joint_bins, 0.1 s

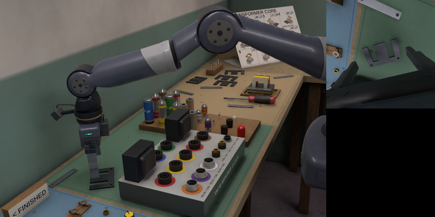R joints -27 77 26 0 77 -8, 661 302 857, 0 1 -100, 57 -82 0, 110. Torso joints 516. Base. Camera 91 951 1329, 45 -82 -37, -89 -46 -7

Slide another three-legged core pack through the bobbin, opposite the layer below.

128 128 128 128 128 128 255 128 128 128 128
